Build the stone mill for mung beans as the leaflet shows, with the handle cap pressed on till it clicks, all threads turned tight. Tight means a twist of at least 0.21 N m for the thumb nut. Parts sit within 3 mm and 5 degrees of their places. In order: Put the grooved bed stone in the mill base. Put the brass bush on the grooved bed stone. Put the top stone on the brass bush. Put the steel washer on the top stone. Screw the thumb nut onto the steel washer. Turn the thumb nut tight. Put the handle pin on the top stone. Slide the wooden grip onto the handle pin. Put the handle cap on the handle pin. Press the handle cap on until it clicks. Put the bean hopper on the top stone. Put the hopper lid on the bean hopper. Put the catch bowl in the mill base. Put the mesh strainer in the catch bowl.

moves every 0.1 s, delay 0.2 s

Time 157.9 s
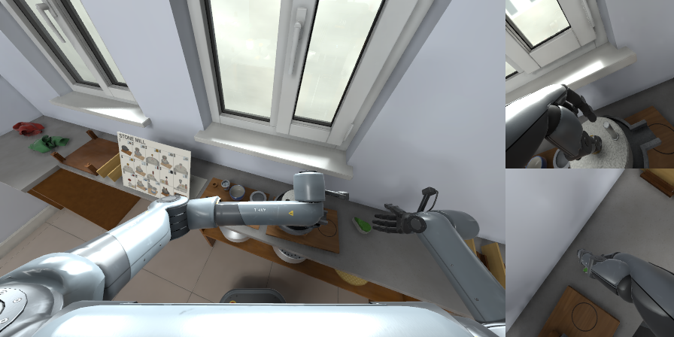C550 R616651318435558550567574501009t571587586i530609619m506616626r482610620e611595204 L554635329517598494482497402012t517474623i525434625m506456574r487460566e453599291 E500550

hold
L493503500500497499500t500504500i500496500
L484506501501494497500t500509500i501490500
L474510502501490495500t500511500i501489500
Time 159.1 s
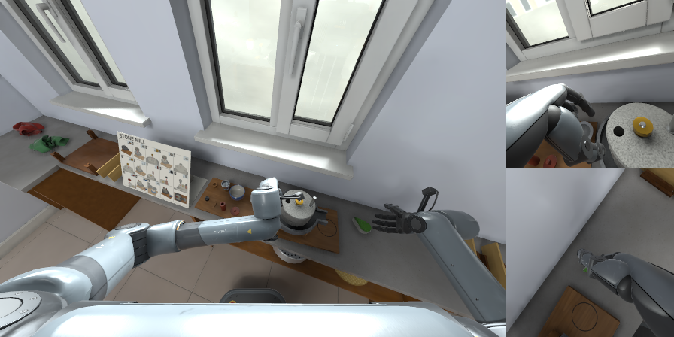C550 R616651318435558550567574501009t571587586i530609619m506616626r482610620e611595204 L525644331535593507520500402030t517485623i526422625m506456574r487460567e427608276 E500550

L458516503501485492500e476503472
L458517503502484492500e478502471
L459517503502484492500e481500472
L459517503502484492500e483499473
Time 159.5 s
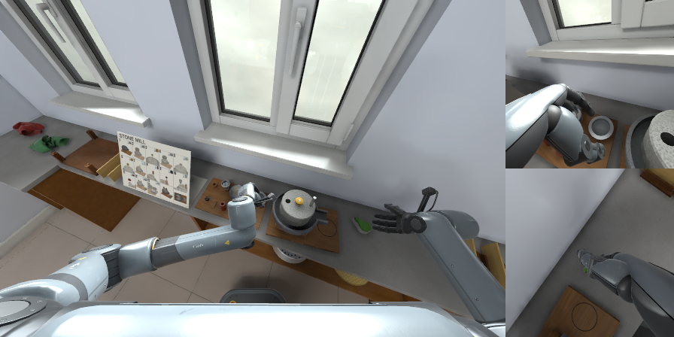C550 R616651318435558550567574501009t571587586i530609619m506616626r482610620e611595204 L507651333543588519543498410030t517485623i526422625m506456574r487460567e415610264 E500550

L458516503502484492500e485498474
L459516502501485493500e487498475
L459516502501484493500e489498477
L459516503502484492500e491497478
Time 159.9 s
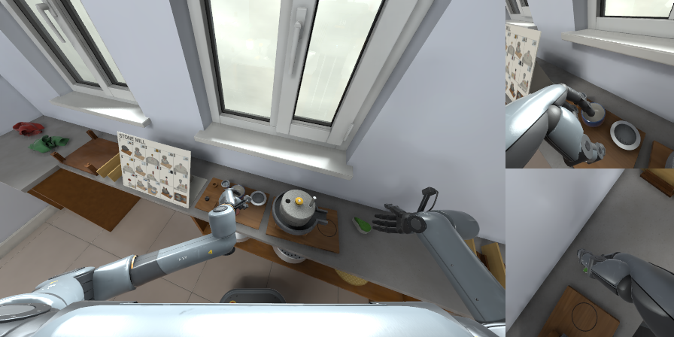C550 R616651318435558550567574501009t571587586i530609619m506616626r482610620e611595204 L489658335548582532563494422030t517485623i526422625m506456574r487460567e407610251 E500550

L462517502502485492500e493498480
L470521501501488494500
L479524501501492496500e506506486
L489521501e510509488
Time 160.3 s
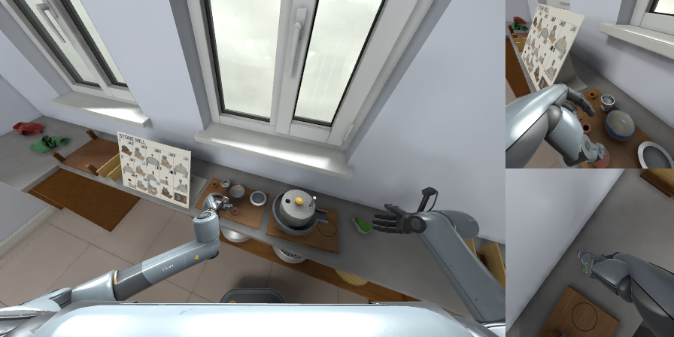C550 R616651318435558550567574501009t571587586i530609619m506616626r482610620e611595204 L471665336548575545578487439030t517485623i526422625m506456574r487460567e403609242 E500550

L497516500500499500500e510508492
L500508500e507505496
Le503501499
hold
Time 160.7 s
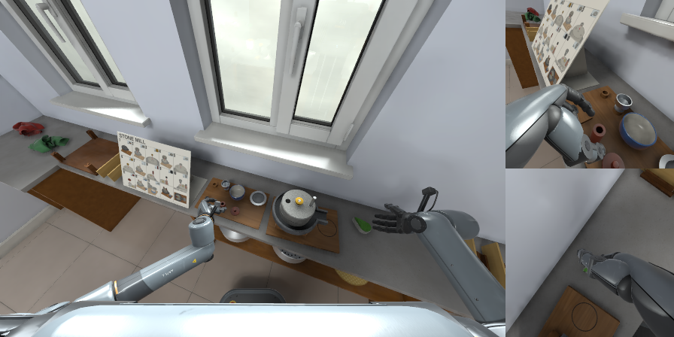C550 R616651318435558550567574501009t571587586i530609619m506616626r482610620e611595204 L465674337548573549582484445030t517485623i526422625m506456574r487460567e406611237 E500550

hold
L498504502
L497508503501499499500e507505496
L497513506e513509493
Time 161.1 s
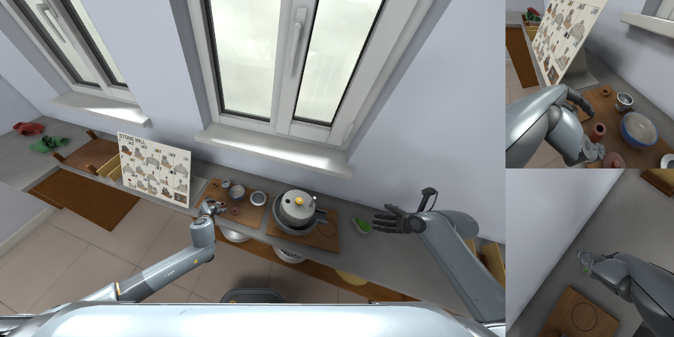C550 R616652318435558550567574501009t571587586i530609619m506616626r482610620e611595204 L465675337547573549582484445030t517485623i526422625m506456574r487460567e406612236 E500550

L498517508501500500500e514509498
L502516509501500500500e516510500
L505513508e518510499
L505509506e514507500
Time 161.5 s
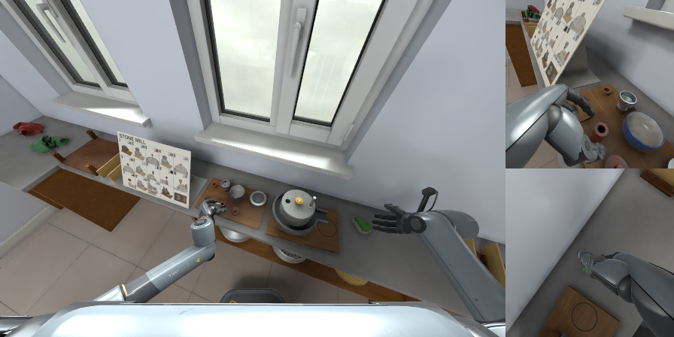C550 R616651318435558550567574501009t571587586i530609619m506616626r482610620e611595204 L464680339548572550582484445030t517485623i526422625m506456574r487460567e411615235 E500550

L504505504
L502503502
hold
hold
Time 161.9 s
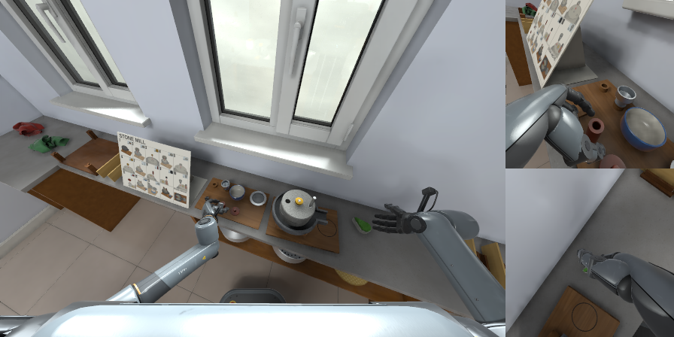C550 R616651318435558550567574501009t571587586i530609619m506616626r482610620e611595204 L466685342548572551582484445030t517485623i526422625m506456574r487460567e417618235 E500550

hold
Lt500494500i500504500
hold
Li500504500
Lt500496500i500504500
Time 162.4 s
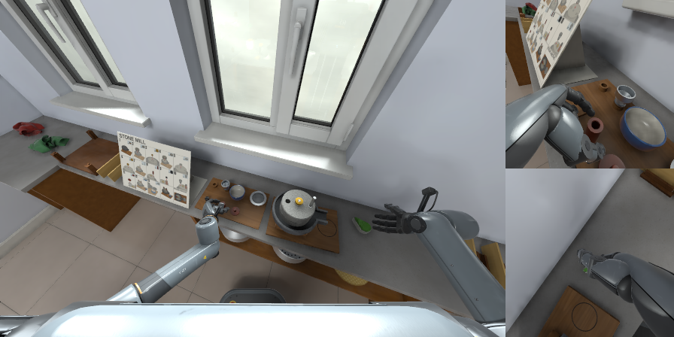C550 R616651318435558550567574501009t571587586i530609619m506616626r482610620e611595204 L467685342548572551582484445028t517484623i526423625m506456574r487460567e417618236 E500550

Lt500497500i500504500
Lt500497500i500504500
Lt500497500i500504500
Lt500497500i500503500
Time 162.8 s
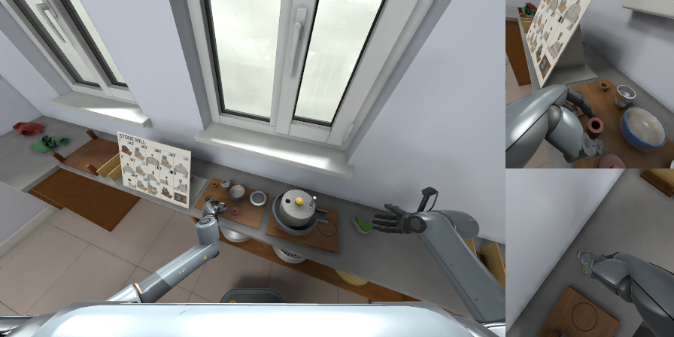C550 R616651318435558550567574501009t571587586i530609619m506616626r482610620e611595204 L467685342548572551582484445020t517478623i526428625m506456574r487460567e417618236 E500550

Lt500497500i500504500
Lt500496500
Li500504500
Lt500496500i500504500
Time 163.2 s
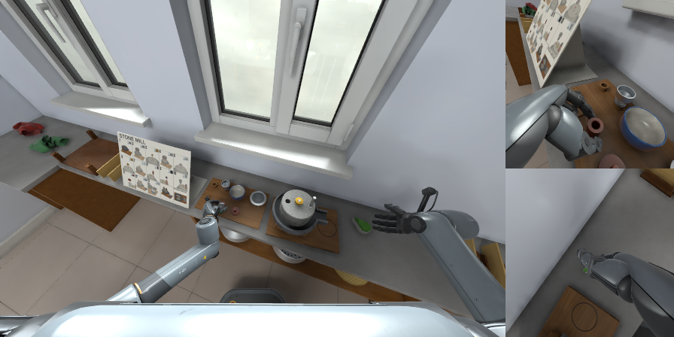C550 R616651318435558550567574501009t571587586i530609619m506616626r482610620e611595204 L466685342548572551582484445014t517475623i525433625m506456574r487460567e417618236 E500550

Lt500499500i500501500
Lt501495499i500504499m500500499r500500498
Lt501491497i500508497m500500497r500500497
Li499509497r500500497
Lt501490498i499510497m500500497r500500497
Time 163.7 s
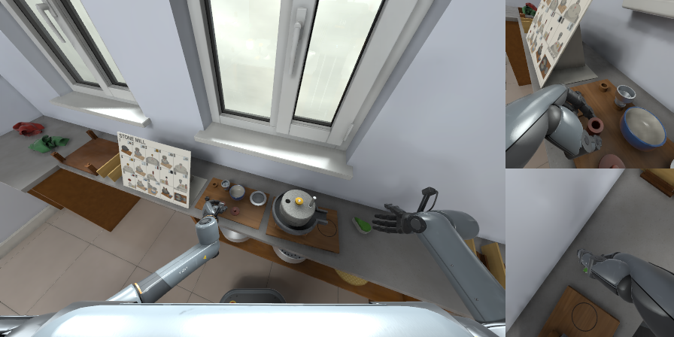C550 R616651318435558550567574501009t571587586i530609619m506616626r482610620e611595204 L466685342548572551582484445011t517473624i525435625m506456574r487460566e417618236 E500550

Lm500500497r500500497
Lm500500497r500500497
Lm500500497r500500497
hold
